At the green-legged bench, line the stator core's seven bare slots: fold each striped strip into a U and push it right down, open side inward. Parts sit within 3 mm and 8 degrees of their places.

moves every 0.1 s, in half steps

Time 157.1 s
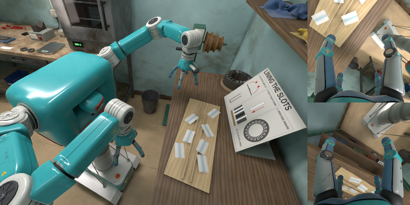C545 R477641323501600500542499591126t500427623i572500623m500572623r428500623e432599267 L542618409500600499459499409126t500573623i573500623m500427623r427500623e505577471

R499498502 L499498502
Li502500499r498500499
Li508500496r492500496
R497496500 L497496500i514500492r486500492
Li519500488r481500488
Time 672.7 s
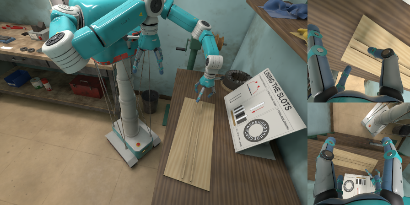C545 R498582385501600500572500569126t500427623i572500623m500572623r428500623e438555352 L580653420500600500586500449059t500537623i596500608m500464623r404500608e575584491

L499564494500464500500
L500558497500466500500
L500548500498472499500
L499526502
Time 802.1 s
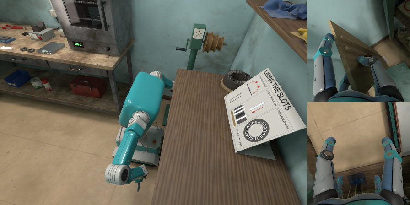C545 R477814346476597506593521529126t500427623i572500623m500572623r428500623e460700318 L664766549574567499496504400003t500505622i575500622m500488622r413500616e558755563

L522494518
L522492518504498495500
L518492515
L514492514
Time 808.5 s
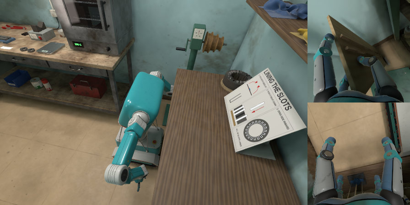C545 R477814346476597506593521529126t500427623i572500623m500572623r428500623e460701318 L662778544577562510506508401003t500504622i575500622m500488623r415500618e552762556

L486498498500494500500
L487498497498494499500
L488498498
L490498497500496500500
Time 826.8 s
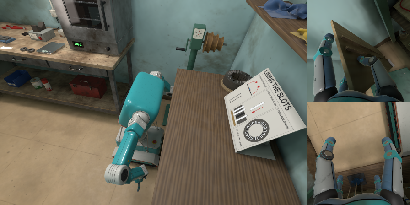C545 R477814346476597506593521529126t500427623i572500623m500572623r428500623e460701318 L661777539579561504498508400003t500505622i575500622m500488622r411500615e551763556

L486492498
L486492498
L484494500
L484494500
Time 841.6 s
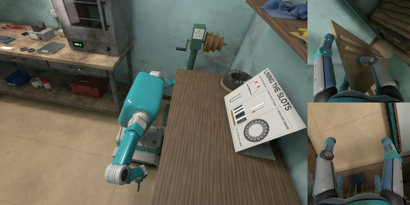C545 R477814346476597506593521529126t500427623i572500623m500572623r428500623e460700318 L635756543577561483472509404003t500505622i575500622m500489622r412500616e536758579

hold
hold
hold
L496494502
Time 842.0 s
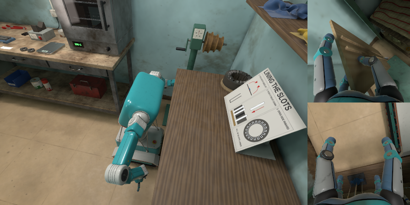C545 R477814346476597506593521529126t500427623i572500623m500572623r428500623e460700318 L634756543577561483472509404003t500505622i575500622m500489622r412500616e536758579

L493494502
L490494502
L489492501
L486492501
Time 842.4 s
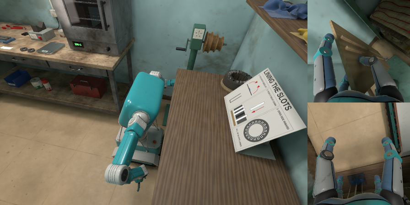C545 R477814346476597506593521529126t500427623i572500623m500572623r428500623e460700318 L633757543577561483472509404003t500505622i575500622m500489622r412500616e534759579

L483492502
L482494500
L480494502
L477492502
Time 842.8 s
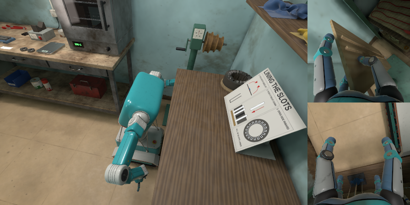C545 R477814346476597506593521529126t500427623i572500623m500572623r428500623e460700318 L630757544577561483472509404003t500505622i575500622m500489622r412500616e531759580

L475494502
L473494501
L469494500
L465494502
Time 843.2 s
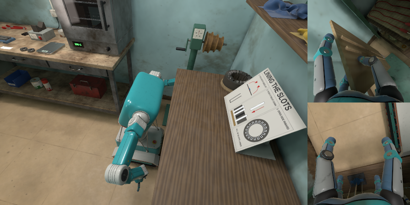C545 R477814346476597506593521529126t500427623i572500623m500572623r428500623e460700318 L625757544577561483472509404003t500505622i575500622m500489622r412500616e527760581

L459494505
L458494507498500496500
L458494507
L462492508e461494512
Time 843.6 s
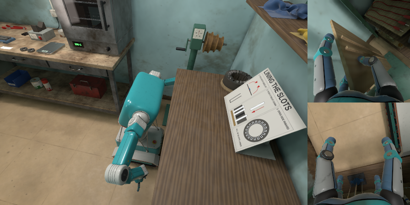C545 R477814346476597506593521529126t500427623i572500623m500572623r428500623e460700318 L616757545578561482472508404003t500505622i575500622m500489622r412500615e518761583

L465490507e469492513
L472492505e475494505
L482492503e482500500
L490492502
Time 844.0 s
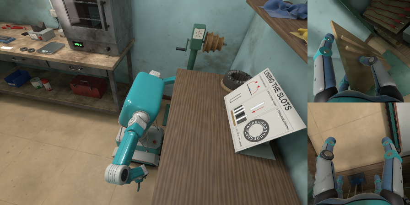C545 R477814346476597506593521529126t500427623i572500623m500572623r428500623e460700318 L610756546578561483472508404003t500505622i575500622m500489622r412500615e513760585

L494494501
hold
hold
hold
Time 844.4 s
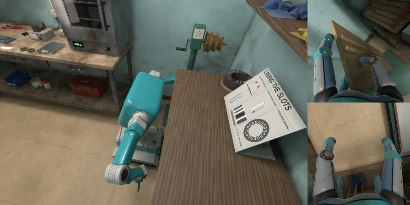C545 R477814346476597506593521529126t500427623i572500623m500572623r428500623e460700318 L610756546578561483472508404003t500505622i575500622m500489622r412500615e512760585

hold
hold
L500494500
hold
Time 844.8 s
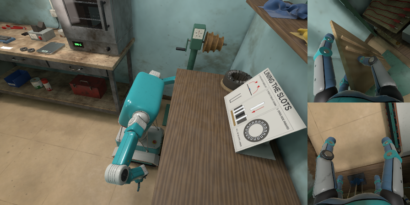C545 R477814346476597506593521529126t500427623i572500623m500572623r428500623e460700318 L610756546578561483472508404003t500505622i575500622m500489622r412500615e513760585

hold
L497494500
hold
L501494498
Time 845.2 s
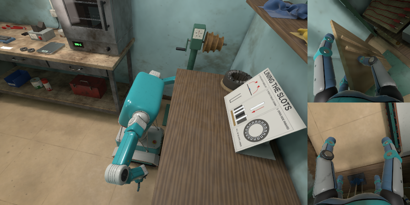C545 R477814346476597506593521529126t500427623i572500623m500572623r428500623e460700318 L610756547578561483472508404003t500505622i575500622m500489622r412500615e513760585

L508494499
L518496497500498497500
L527496496500496497500
L535498495500494497500
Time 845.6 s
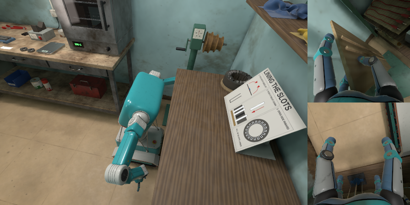C545 R477814346476597506593521529126t500427623i572500623m500572623r428500623e460700318 L614757546578561484473508404003t500505622i575500622m500489622r412500615e516760584

L544498495500492497500
L548500493500492497500
L549500494501492496500
L549500494501492496500
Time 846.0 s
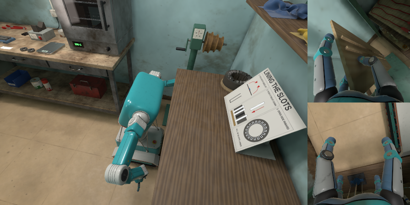C545 R477814346476597506593521529126t500427623i572500623m500572623r428500623e460700318 L624758545579561488479509403003t500505622i575500622m500489622r412500615e526762579

L549500494500494497500
L549502494500494497500
L548502496500492497500e541496482
L546504494500492497500
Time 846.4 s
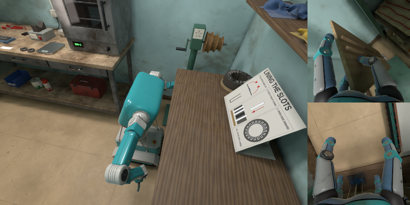C545 R477814346476597506593521529126t500427623i572500623m500572623r428500623e460700318 L635760544579561492484508402003t500505622i575500622m500489622r412500615e535762575

L546506494501494496500
L546510494500494497500
L548510496500492497500
L546510494501494496500
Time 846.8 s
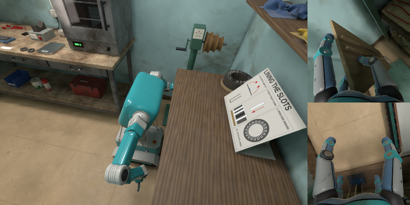C545 R477814346476597506593521529126t500427623i572500623m500572623r428500623e460700318 L645763543579561496488508401003t500505622i575500622m500489622r412500615e543762569

L545512496501494496500
L541512495500494497500
L535510495500494497500
L525504498t500477483m500535468
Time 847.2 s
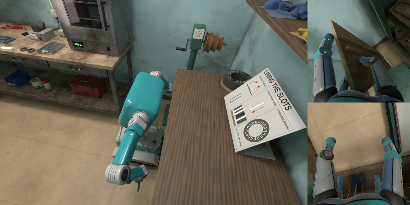C545 R477814346476597506593521529126t500427623i572500623m500572623r428500623e460700318 L655768542579561500494508401003t500505622i575500622m500489622r412500615e549762564

L518502497500498497500
L511498499
hold
hold
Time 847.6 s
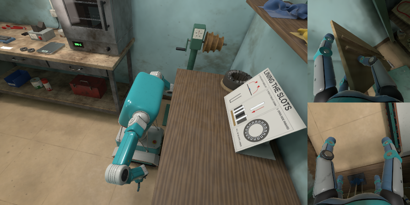C545 R477814346476597506593521529126t500427623i572500623m500572623r428500623e460700318 L659769542579561500494508400003t500505622i575500622m500489622r412500615e551761562

L497492500
hold
L498496499503498497500
L498500499503494497500e501500496
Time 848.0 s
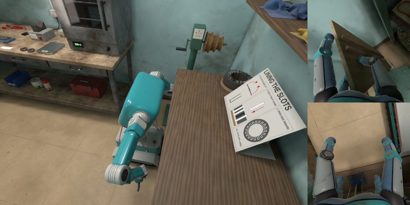C545 R477814346476597506593521529126t500427623i572500623m500572623r428500623e460700318 L659770542579561501495509400003t500505622i575500622m500489622r412500615e551761562

L500502497500490497500
L501502498500490497500
L500504497500492497500
L498502496
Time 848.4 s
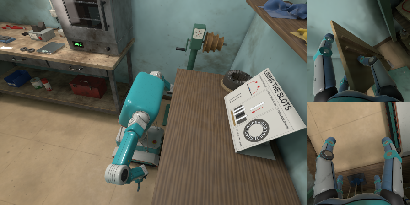C545 R477814346476597506593521529126t500427623i572500623m500572623r428500623e460701318 L659772541579561506502508400003t500505623i575500622m500489622r412500615e551762559

L498500496
L497498497503498497500
L497498495
L498496490
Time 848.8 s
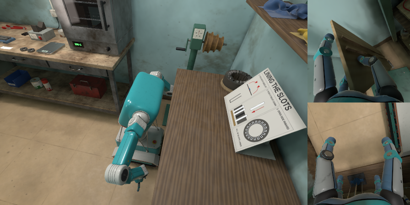C545 R477814346476597506593521529126t500427623i572500623m500572623r428500623e460700318 L659773540579561508503509400003t500505623i575500622m500489622r412500615e551763558

L497494487
L497492487
L497492487500500497500
L499490489
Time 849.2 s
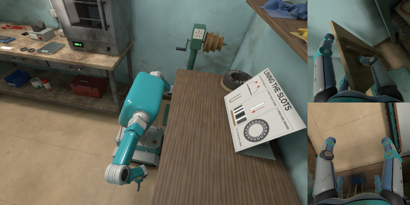C545 R477814346476597506593521529126t500427623i572500623m500572623r428500623e460700318 L659774538579561508503509400003t500505623i575500622m500489622r412500615e551763556

L498490490
L498490493
L498490496
hold
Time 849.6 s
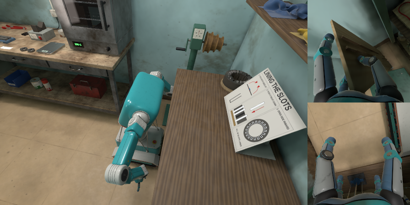C545 R477814346476597506593521529126t500427623i572500623m500572623r428500623e460700318 L659773536579561508503509400003t500505623i575500622m500489622r412500615e552763555

L498492499
hold
hold
L500488510500498497500
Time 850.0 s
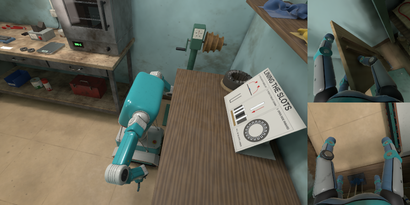C545 R477814346476597506593521529126t500427623i572500623m500572623r428500623e460700318 L659773536579561508503509400003t500505623i575500622m500489622r412500615e552763555

L502486520
L504488524501498498500
L502492523503498497500
L499494523
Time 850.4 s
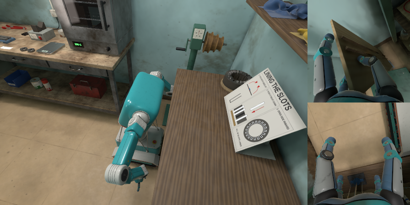C545 R477814346476597506593521529126t500427623i572500623m500572623r428500623e460700318 L660772540579561509504509400003t500505622i575500622m500488622r412500615e552762557

L498496522500498497500
L497500516500498497500
L497506513
L498506506
